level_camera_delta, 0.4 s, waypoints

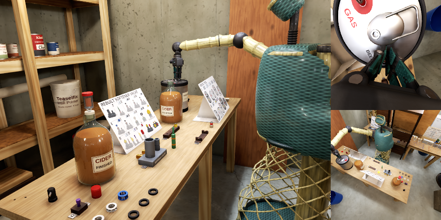R 90 291 2034, -2 100 0, -48 -1 88, 10. Base. Camera 564, -1 27 96, 100 4 0

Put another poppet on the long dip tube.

R500500499500500500511
